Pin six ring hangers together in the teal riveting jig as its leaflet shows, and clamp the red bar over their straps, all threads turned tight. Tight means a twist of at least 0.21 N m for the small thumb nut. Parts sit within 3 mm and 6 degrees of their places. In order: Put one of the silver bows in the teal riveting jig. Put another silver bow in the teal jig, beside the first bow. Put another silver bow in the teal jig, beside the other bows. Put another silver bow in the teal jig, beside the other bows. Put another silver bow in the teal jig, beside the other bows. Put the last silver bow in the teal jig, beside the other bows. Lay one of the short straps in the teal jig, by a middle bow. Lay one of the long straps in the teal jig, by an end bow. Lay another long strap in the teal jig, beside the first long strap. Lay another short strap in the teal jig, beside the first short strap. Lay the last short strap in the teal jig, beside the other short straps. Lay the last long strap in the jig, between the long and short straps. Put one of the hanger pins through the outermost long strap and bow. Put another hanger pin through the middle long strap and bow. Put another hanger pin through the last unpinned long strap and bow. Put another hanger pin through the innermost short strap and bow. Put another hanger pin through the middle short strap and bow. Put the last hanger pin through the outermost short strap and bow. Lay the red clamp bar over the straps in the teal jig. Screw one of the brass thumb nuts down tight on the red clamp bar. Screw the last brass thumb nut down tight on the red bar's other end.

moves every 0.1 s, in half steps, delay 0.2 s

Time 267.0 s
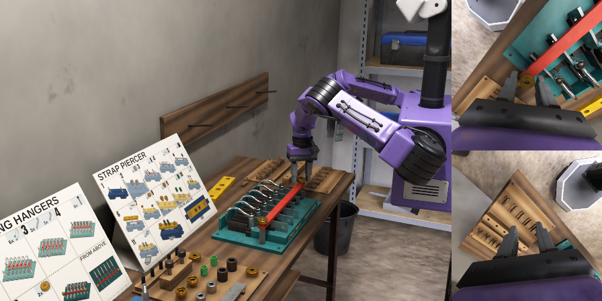C519 R602651716497600505548506412038e682621727 L564673665500600500406500467038e568581590

L498500499502358501500e502496499
L500500500502356501500e500500500
L501500498500358500500e502498499
L502500501500356500500e500500500
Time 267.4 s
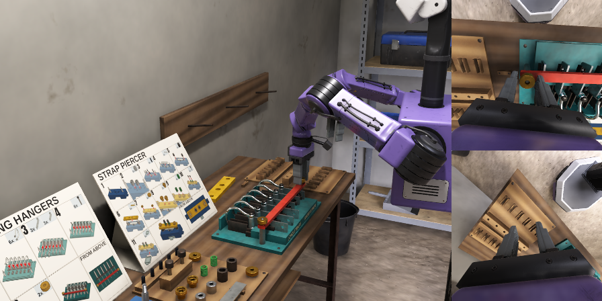C519 R602651716497600505548506412038e682621727 L563673665500600500461500408038e568581590

L500500500500358500500
L500500500500368500500e519484508
L500498500502392501486e513488504
L500498500500458500500
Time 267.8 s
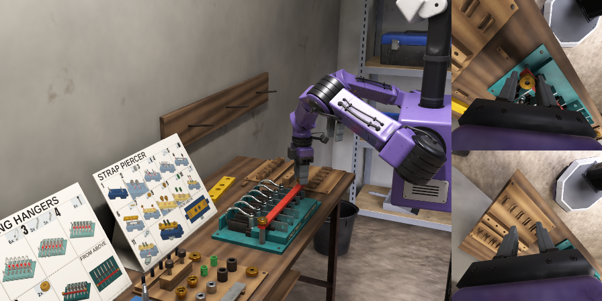C519 R602651716497600505548506412038e682621727 L564673665500600500541500409038e570579591

L500498500500530500500e477518487
L498500499500592500500
L498500499500626500500
L498500499500640500493e462538480
